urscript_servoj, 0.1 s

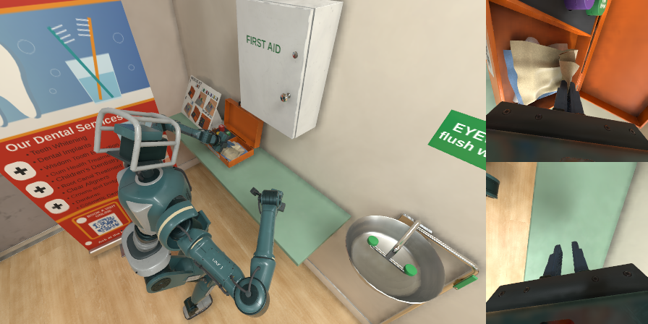R joints 111 83 -98 126 -87 71 -75, 416 -294 122, 41 24 -88, 77 43 47, 20. L joints 89 59 -94 123 40 -68 -15, 533 222 83, 76 0 -65, 65 0 76, 3. Torso joints 265. Base. Camera -4 -684 935, 41 60 -69, 81 -59 -4
servoj([1.9341, 1.4504, -1.7127, 2.2038, -1.5178, 1.2409, -1.3152]) # right
rq_move(209) # right
servoj([1.5555, 1.0266, -1.6333, 2.1500, 0.6911, -1.1931, -0.2535]) # left
rq_move(248) # left
set_torso([0.265])
set_base([0.000, 0.000, 0.0000])

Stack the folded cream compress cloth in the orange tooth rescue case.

servoj([1.5328, 1.0394, -1.6418, 2.1767, 0.6465, -1.1917, -0.2255]) # left
rq_move(242) # left
set_base([0.000, 0.000, 0.0005])
